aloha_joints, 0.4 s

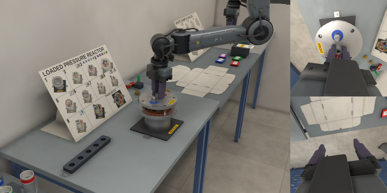R joints -40 12 -7 138 31 -98 -18, 199 -271 1099, 0 0 -100, 0 -100 0, 94. L joints -12 -7 29 100 5 -86 39, 307 400 968, 0 0 -100, 96 -29 1, 23. Torso joints 726. Base. Camera -179 1452 1510, 42 -80 -43, -89 -47 1
[-0.205, -0.125, 0.504, 1.746, 0.079, -1.502, 0.680, 0.25, -0.701, 0.205, -0.128, 2.413, 0.547, -1.711, -0.312, 1.00, 0.726, 0.000, 0.000, 0.000]

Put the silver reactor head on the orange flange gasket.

[-0.194, -0.124, 0.510, 1.699, 0.078, -1.463, 0.676, 0.01, -0.698, 0.205, -0.130, 2.410, 0.547, -1.710, -0.310, 1.00, 0.726, 0.000, 0.000, 0.000]
